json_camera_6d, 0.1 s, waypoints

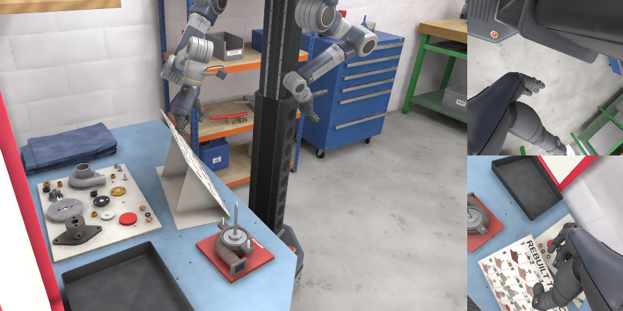R -126 -86 1185, 15 72 68, -61 61 -51, 37, tips 15 11 113, 15 82 113, 6 43 74, -10 40 66, -22 39 59. L 357 -218 1587, 83 -13 54, 28 -75 -60, 96, tips 15 12 123, 21 -106 124, 4 -106 125, -13 -107 122, -28 -104 102. Base. Camera 869, 3 -86 -50
{"right": {"position": [-0.126, -0.086, 1.185], "rotation": [0.776, 0.340, -0.531, -0.613, 0.606, -0.507], "gripper": 0.037, "thumb": [0.015, 0.011, 0.113], "index": [0.015, 0.082, 0.113], "middle": [0.006, 0.043, 0.074], "ring": [-0.010, 0.040, 0.066], "little": [-0.022, 0.039, 0.059]}, "left": {"position": [0.357, -0.218, 1.587], "rotation": [-0.481, -0.652, 0.587, 0.279, -0.748, -0.602], "gripper": 0.096, "thumb": [0.015, 0.012, 0.123], "index": [0.021, -0.106, 0.124], "middle": [0.004, -0.106, 0.125], "ring": [-0.013, -0.107, 0.122], "little": [-0.028, -0.104, 0.102]}, "base": [0.000, 0.000, 0.000]}

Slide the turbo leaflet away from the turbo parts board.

{"right": {"position": [-0.126, -0.086, 1.185], "rotation": [0.774, 0.341, -0.533, -0.616, 0.599, -0.511], "gripper": 0.036, "thumb": [0.015, 0.011, 0.112], "index": [0.015, 0.082, 0.113], "middle": [0.006, 0.043, 0.074], "ring": [-0.010, 0.040, 0.065], "little": [-0.021, 0.039, 0.059]}, "left": {"position": [0.357, -0.218, 1.587], "rotation": [-0.477, -0.650, 0.591, 0.281, -0.750, -0.599], "gripper": 0.096, "thumb": [0.015, 0.012, 0.123], "index": [0.021, -0.106, 0.124], "middle": [0.004, -0.106, 0.125], "ring": [-0.013, -0.107, 0.122], "little": [-0.028, -0.104, 0.102]}, "base": [-0.014, -0.009, -0.238]}
